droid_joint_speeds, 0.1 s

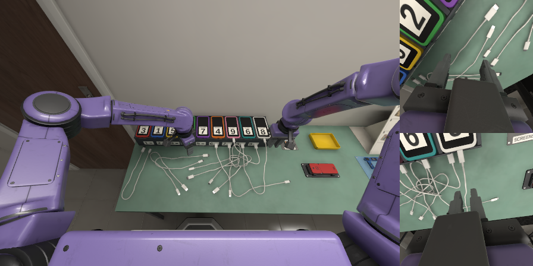R joints 137 14 -6 107 -4 -34 7, 473 -335 952, 0 0 -100, -2 -100 0, 18. L joints 100 21 57 95 -62 -71 30, 478 64 913, -1 0 -100, -85 -53 1, 59. Torso joints 836. Base. Head 0 55. Camera 122 0 1541, 57 0 -82, 0 -100 0

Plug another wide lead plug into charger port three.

[0.02, 0.00, 0.00, 0.01, 0.00, -0.01, 0.01, 0.81, -0.33, -0.48, 0.19, -0.52, -0.12, -0.09, -0.79, 0.43, -0.005, 0.000, 0.000, 0.00, 0.00, 0.00]
